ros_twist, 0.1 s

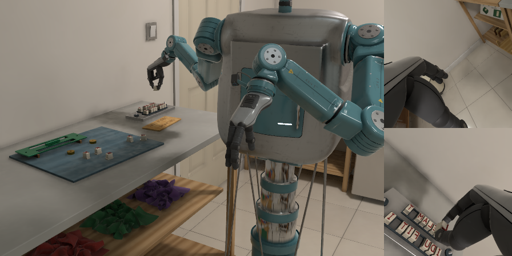R -282 -688 980, 0 0 -100, -4 -100 0, 6, tips 16 32 124, 15 61 126, 7 45 62. L 469 56 1047, 0 0 -100, -100 0 0, 96, tips 15 12 123, 21 -106 124, 4 -106 125. Base. Camera 1332 414 1406, -83 -47 -31, -49 87 0

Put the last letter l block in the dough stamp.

right_twist: {linear: {x: -0.023, y: 0.000, z: -0.190}, angular: {x: -0.43, y: -0.36, z: 0.09}}
right_gripper: {position: 0.000}
right_thumb: {thumb_x: 0.000, thumb_y: 0.000, thumb_z: 0.000}
right_index: {index_x: 0.000, index_y: 0.000, index_z: 0.000}
right_middle: {middle_x: 0.000, middle_y: 0.000, middle_z: 0.000}
left_twist: {linear: {x: 0.000, y: 0.000, z: 0.000}, angular: {x: 0.00, y: 0.00, z: 0.00}}
left_gripper: {position: 0.096}
left_thumb: {thumb_x: 0.000, thumb_y: 0.000, thumb_z: 0.000}
left_index: {index_x: 0.000, index_y: 0.000, index_z: 0.000}
left_middle: {middle_x: 0.000, middle_y: 0.000, middle_z: 0.000}
cmd_vel: {linear: {x: 0.000, y: 0.000}, angular: {z: 0.00}}
